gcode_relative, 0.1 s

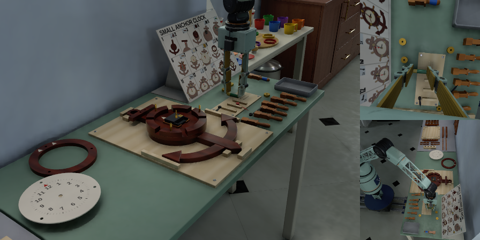R 885 -398 29, 0 0 -100, -100 5 0, 49. Base. Camera 175 898 657, 53 -71 -46, -80 -60 -1

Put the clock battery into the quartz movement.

G91 G1 X0.3 Y-0.2 Z-0.9 A0.0 B0.0 C0.0 S39.0
